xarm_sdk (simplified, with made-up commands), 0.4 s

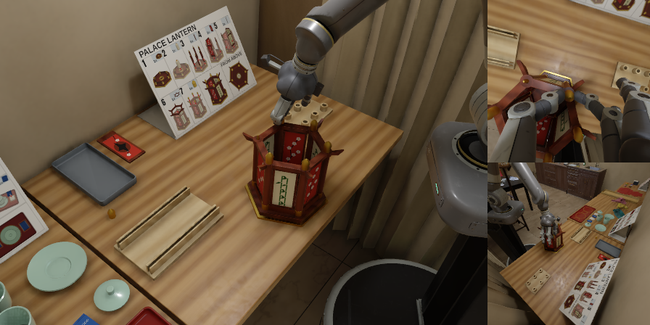R 521 -158 227, 24 -13 -96, -35 -94 5, 14, tips 0 -18 175, 30 95 176, 0 19 177, -30 95 176. Base. Camera 488 805 969, 10 -71 -69, -99 -15 2
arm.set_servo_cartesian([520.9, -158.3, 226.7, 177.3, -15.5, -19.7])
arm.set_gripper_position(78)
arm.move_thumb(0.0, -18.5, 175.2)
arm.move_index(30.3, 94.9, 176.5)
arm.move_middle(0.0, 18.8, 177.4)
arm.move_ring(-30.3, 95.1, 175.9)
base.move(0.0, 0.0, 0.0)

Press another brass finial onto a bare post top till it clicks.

arm.set_servo_cartesian([521.2, -158.5, 216.6, 177.3, -15.6, -19.6])
arm.set_gripper_position(0)
arm.move_thumb(0.0, 5.0, 164.5)
arm.move_index(30.3, 95.0, 176.4)
arm.move_middle(0.0, -17.3, 159.5)
arm.move_ring(-30.3, 94.9, 176.0)
base.move(0.1, 0.0, 0.0)
